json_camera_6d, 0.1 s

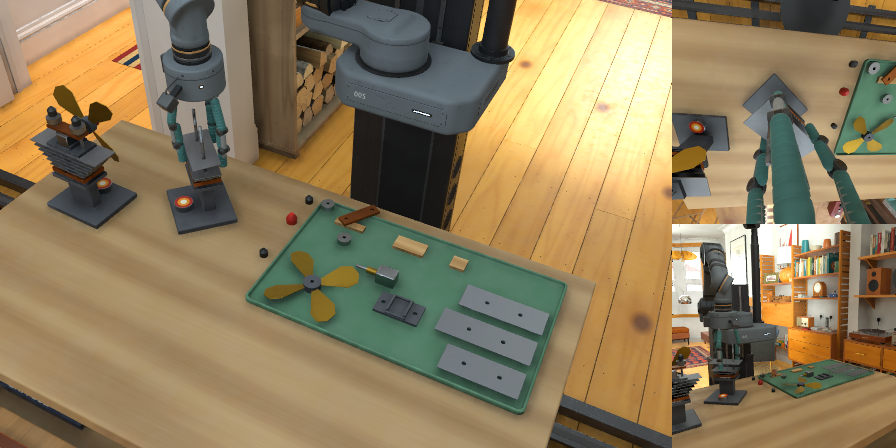R -242 -137 1288, -2 72 69, 94 -22 26, 74. Base. Camera 899, 3 -74 -67
{"arm": {"position": [-0.242, -0.137, 1.288], "rotation": [-0.340, -0.654, 0.675, 0.940, -0.224, 0.257], "gripper": 0.074}, "base": [0.000, 0.000, 0.000]}

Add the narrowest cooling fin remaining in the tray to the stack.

{"arm": {"position": [-0.242, -0.138, 1.287], "rotation": [-0.340, -0.653, 0.676, 0.940, -0.222, 0.259], "gripper": 0.087}, "base": [0.000, 0.000, 0.000]}
